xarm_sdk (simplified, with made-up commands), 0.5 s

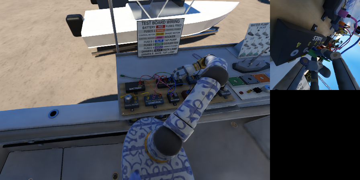R 489 -231 75, -1 83 -55, 0 55 83, 19, tips 0 28 101, 11 3 144, -13 4 145. Base. Head -8 55. Camera 12 142 650, 57 -8 -82, -14 -99 0
arm.set_servo_cartesian([489.5, -230.9, 75.2, 123.6, 0.0, -179.6])
arm.set_gripper_position(115)
arm.move_thumb(0.0, 28.0, 100.7)
arm.move_index(11.3, 3.0, 143.7)
arm.move_middle(-12.5, 4.2, 144.8)
base.move(0.0, 0.0, 0.0)
head.move(-8.1, 54.9)

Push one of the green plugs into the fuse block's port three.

arm.set_servo_cartesian([490.1, -249.0, 74.7, 127.6, 0.2, -179.5])
arm.set_gripper_position(31)
arm.move_thumb(0.0, 28.0, 100.6)
arm.move_index(-9.8, 0.7, 131.6)
arm.move_middle(8.4, 0.6, 133.3)
base.move(0.0, 0.1, 0.0)
head.move(-8.1, 54.7)
